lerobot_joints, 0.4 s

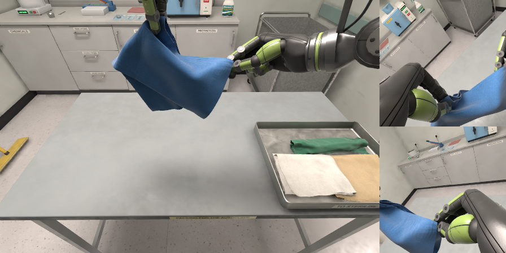R joints 154 52 -143 120 141 -12 49, 454 -84 1166, -3 85 -52, 100 5 1, 0, tips 16 51 121, 27 50 125, 5 39 121, -10 43 56, -22 42 51. L joints 128 28 -81 89 98 -90 52, 458 53 1251, -1 -7 -100, -97 26 0, 0, tips 13 -36 125, 17 -51 125, 6 -50 126, -10 -43 56, -22 -42 51. Torso joints 371. Base. Head 0 44. Camera 104 -1 1343, 72 0 -70, 0 -100 0
{"right_j1.pos": 153.9, "right_j2.pos": 51.5, "right_j3.pos": -143.3, "right_j4.pos": 119.7, "right_j5.pos": 141.2, "right_j6.pos": -12.0, "right_j7.pos": 48.8, "right_grip.pos": 0, "right_thumb_x.pos": 16.2, "right_thumb_y.pos": 50.6, "right_thumb_z.pos": 121.4, "right_index_x.pos": 26.7, "right_index_y.pos": 49.8, "right_index_z.pos": 125.3, "right_middle_x.pos": 5.1, "right_middle_y.pos": 38.9, "right_middle_z.pos": 120.6, "right_ring_x.pos": -10.0, "right_ring_y.pos": 43.5, "right_ring_z.pos": 55.6, "right_little_x.pos": -22.0, "right_little_y.pos": 42.0, "right_little_z.pos": 50.7, "left_j1.pos": 128.2, "left_j2.pos": 28.1, "left_j3.pos": -80.8, "left_j4.pos": 88.9, "left_j5.pos": 97.7, "left_j6.pos": -89.7, "left_j7.pos": 51.9, "left_grip.pos": 0, "left_thumb_x.pos": 13.3, "left_thumb_y.pos": -36.3, "left_thumb_z.pos": 125.1, "left_index_x.pos": 17.3, "left_index_y.pos": -50.9, "left_index_z.pos": 125.5, "left_middle_x.pos": 5.7, "left_middle_y.pos": -49.9, "left_middle_z.pos": 126.2, "left_ring_x.pos": -10.5, "left_ring_y.pos": -43.1, "left_ring_z.pos": 55.8, "left_little_x.pos": -21.9, "left_little_y.pos": -41.6, "left_little_z.pos": 50.9, "t1.pos": 370.8, "forward.pos": 0.0, "left.pos": 0.0, "turn_left.pos": 0.0, "pan.pos": 0.0, "tilt.pos": 44.1}

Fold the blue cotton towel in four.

{"right_j1.pos": 157.4, "right_j2.pos": 49.3, "right_j3.pos": -133.6, "right_j4.pos": 110.0, "right_j5.pos": 132.8, "right_j6.pos": -33.1, "right_j7.pos": 58.3, "right_grip.pos": 0, "right_thumb_x.pos": 19.0, "right_thumb_y.pos": 69.7, "right_thumb_z.pos": 110.7, "right_index_x.pos": 19.9, "right_index_y.pos": 36.7, "right_index_z.pos": 119.3, "right_middle_x.pos": 4.3, "right_middle_y.pos": 34.0, "right_middle_z.pos": 117.5, "right_ring_x.pos": -10.2, "right_ring_y.pos": 43.7, "right_ring_z.pos": 55.5, "right_little_x.pos": -21.6, "right_little_y.pos": 42.0, "right_little_z.pos": 50.6, "left_j1.pos": 127.4, "left_j2.pos": 29.2, "left_j3.pos": -79.8, "left_j4.pos": 88.3, "left_j5.pos": 99.0, "left_j6.pos": -89.0, "left_j7.pos": 52.1, "left_grip.pos": 0, "left_thumb_x.pos": 19.0, "left_thumb_y.pos": -68.4, "left_thumb_z.pos": 110.3, "left_index_x.pos": 19.3, "left_index_y.pos": -35.9, "left_index_z.pos": 118.8, "left_middle_x.pos": 4.7, "left_middle_y.pos": -34.7, "left_middle_z.pos": 117.3, "left_ring_x.pos": -10.7, "left_ring_y.pos": -43.5, "left_ring_z.pos": 55.5, "left_little_x.pos": -21.1, "left_little_y.pos": -40.8, "left_little_z.pos": 51.6, "t1.pos": 370.5, "forward.pos": 0.0, "left.pos": 0.0, "turn_left.pos": 0.0, "pan.pos": 0.0, "tilt.pos": 44.1}
